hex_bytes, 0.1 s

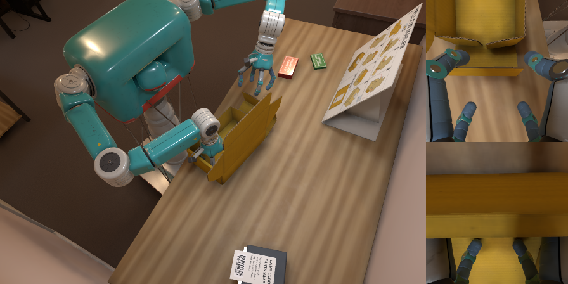R -103 923 534, 1 100 1, -3 -1 100, 64, tips 0 -38 123, 38 0 123, 0 39 123, -38 0 123. L 55 785 737, -27 91 -32, -96 -29 0, 85, tips 0 49 123, 50 0 123, 0 -50 123, -49 0 123. Base. Camera 939, -10 83 54, 99 12 0

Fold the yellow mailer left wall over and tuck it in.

8008008008008008007C980080080080080080080080080080080080075B7ED80D77B88D80E516800800800800800800800800800800800800800800800
